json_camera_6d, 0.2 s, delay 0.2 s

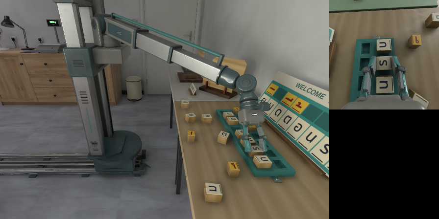R 309 130 579, 1 96 -27, -100 0 -3, 39. Base. Camera 421, 1 -89 -46
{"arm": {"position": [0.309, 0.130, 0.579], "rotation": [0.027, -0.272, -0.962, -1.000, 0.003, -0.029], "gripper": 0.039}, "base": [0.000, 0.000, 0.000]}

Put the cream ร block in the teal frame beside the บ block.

{"arm": {"position": [0.309, 0.132, 0.580], "rotation": [0.028, -0.264, -0.964, -1.000, 0.003, -0.030], "gripper": 0.054}, "base": [0.000, 0.000, 0.000]}
